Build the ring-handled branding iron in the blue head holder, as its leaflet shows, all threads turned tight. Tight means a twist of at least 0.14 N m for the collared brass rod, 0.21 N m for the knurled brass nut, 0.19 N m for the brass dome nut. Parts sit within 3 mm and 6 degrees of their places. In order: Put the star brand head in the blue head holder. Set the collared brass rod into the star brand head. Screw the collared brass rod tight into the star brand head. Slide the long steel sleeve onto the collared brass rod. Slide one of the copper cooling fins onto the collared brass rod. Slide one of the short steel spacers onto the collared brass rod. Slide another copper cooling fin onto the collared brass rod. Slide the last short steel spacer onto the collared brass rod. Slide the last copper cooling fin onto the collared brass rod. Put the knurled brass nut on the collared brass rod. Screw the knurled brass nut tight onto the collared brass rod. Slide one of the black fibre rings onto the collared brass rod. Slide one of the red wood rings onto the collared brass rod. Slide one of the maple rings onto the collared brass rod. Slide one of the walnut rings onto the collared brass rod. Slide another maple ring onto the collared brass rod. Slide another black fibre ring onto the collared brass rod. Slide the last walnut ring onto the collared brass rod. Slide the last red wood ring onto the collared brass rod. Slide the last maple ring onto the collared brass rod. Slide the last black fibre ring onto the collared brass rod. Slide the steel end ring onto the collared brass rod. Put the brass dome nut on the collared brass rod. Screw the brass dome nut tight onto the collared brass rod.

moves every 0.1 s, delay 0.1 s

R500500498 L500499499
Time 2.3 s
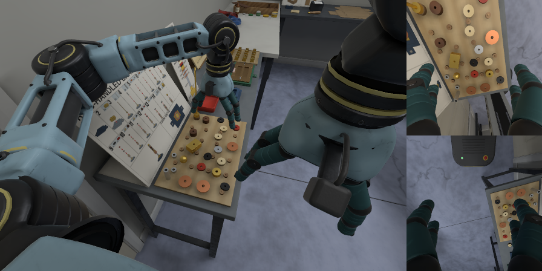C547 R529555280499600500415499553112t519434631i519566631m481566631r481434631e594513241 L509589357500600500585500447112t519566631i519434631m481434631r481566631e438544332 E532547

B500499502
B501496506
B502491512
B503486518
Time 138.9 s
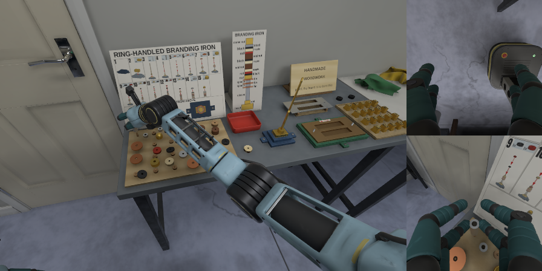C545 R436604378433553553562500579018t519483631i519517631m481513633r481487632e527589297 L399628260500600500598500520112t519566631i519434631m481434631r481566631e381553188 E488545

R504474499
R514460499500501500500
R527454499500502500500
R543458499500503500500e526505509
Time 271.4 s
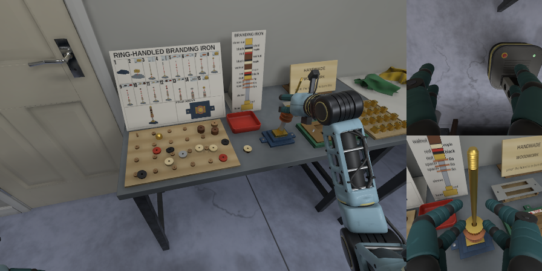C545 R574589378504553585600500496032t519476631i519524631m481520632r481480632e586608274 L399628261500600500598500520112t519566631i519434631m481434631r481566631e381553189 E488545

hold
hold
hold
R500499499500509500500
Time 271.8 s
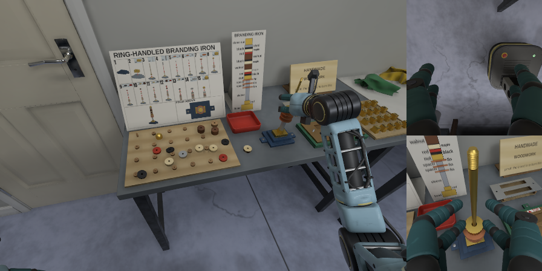C545 R574589378505553585600500494032t519476631i519524631m481520632r481480632e586609274 L399628261500600500598500520112t519566631i519434631m481434631r481566631e381553189 E488545

R500499499500519500500
R499498499500531500500
R498497500500541500500
R498497500500547500500
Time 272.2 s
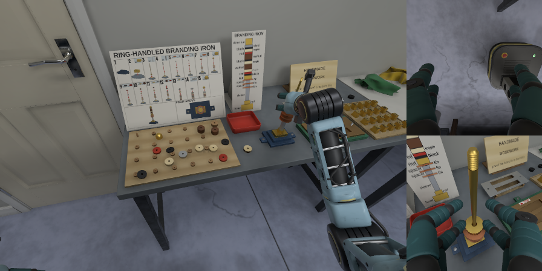C545 R574589378524554581596500471032t519476631i519524631m481520632r481480632e581609277 L399628261500600500598500520112t519566631i519434631m481434631r481566631e381553189 E488545

R498497500501551500500e456484541
R499497500501553499500e446479541
R499497500501553499500e434474538
R498498500501551499500e430468534
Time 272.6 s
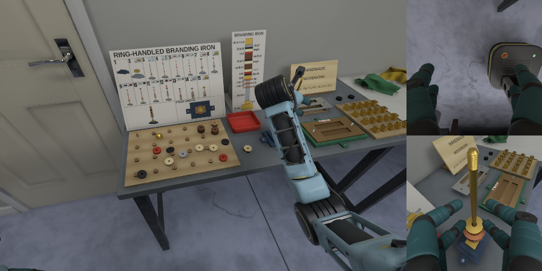C545 R575589377565554553563500423032t519476631i519524631m481520632r481480632e566605290 L399628260500600500598500520112t519566631i519434631m481434631r481566631e381553189 E488545

R497499500500547499500e437460531
R497499499500538499500e452459525
R497500499500527499500
R498500499500515499500e482477511
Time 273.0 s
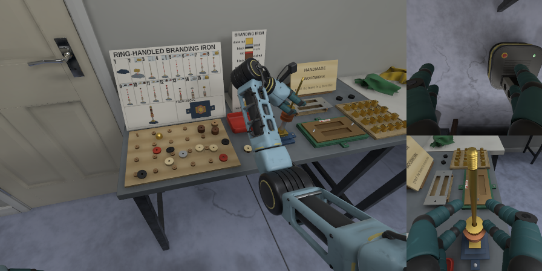C545 R576589376584553513516500401032t519476631i519524631m481520632r481480632e546593301 L399628260500600500598500520112t519566631i519434631m481434631r481566631e381553188 E488545

R500500499500507500500
hold
hold
hold
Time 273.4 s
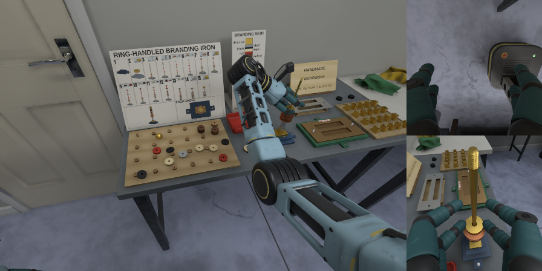C545 R575589376585553505506500400032t519476631i519524631m481520632r481480632e541588303 L399628260500600500598500520112t519566631i519434631m481434631r481566631e381553188 E488545

Rm500498499r500502499
R500499499500499500500m500499500r500501500
R500499499500498500500t500499500i500501500m500501500r500499500e496502498
R500498499500496500500t500496500i500504500m500502500r500497500
R500497499500486500500t500495500i500505500m500504500r500496500
R500496498500473500500t500498500i500503500
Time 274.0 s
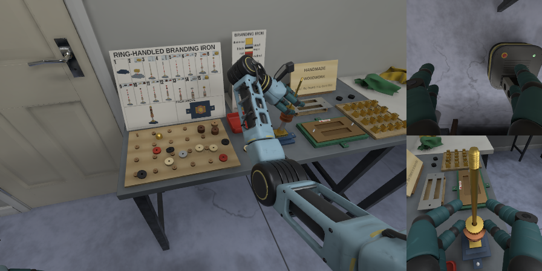C545 R575589376585553507509500400034t519475631i519525631m481523632r481478632e540589303 L399628260500600500598500520112t519566631i519434631m481434631r481566631e381553188 E488545

R501497497500456501500m500503500r500496500
R502497496500443500500m500504499r500496499
R503497496501435500500m500503499e528548452
R504497496501431499500m500501499r500499499e538538458
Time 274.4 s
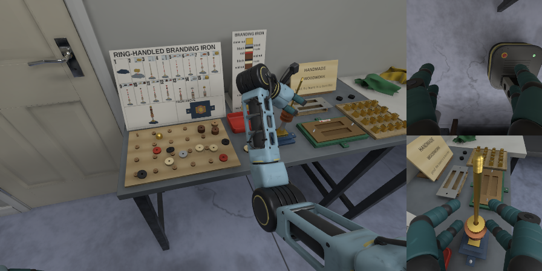C545 R574588377576554535542500409039t519473631i519528631m481526632r481474632e543602292 L399628260500600500598500520112t519566631i519434631m481434631r481566631e381553188 E488545

R504497497502430499500e547526468
R504497498502429500500e552514481
R504497498502428500500
R504496498502428501500
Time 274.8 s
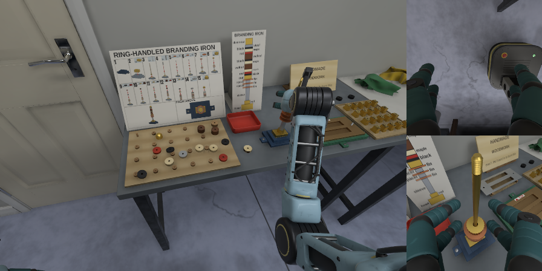C545 R574589378520555581597499477039t519473631i519528631m481528631r481472631e557613280 L399628260500600500598500520112t519566631i519434631m481434631r481566631e381553189 E488545

R504496498502428502500
R505496499501428502500
R504497500501428502500e556444539
R503498500501432503500e556430538
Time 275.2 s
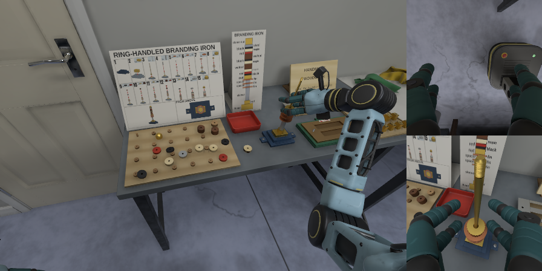C545 R572589378453555569582499557039t519473631i519528631m481528631r481473631e575606286 L399628261500600500598500520112t519566631i519434631m481434631r481566631e381553189 E488545

R505500498500445503500e545429533
R507501497500460503500e526437528
R507501497500477502500
hold
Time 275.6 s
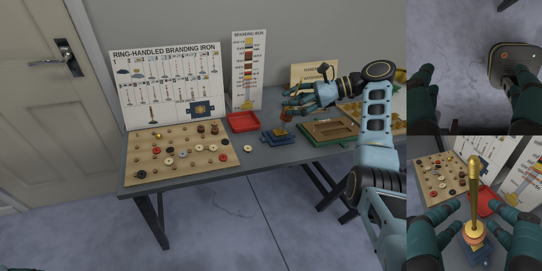C545 R571589377419554522526500596039t519473631i519528631m481528631r481473631e590584297 L399628260500600500598500520112t519566631i519434631m481434631r481566631e381553188 E488545

hold
hold
hold
Rt500503500i500496500m500492500r500508500
Rm500491500
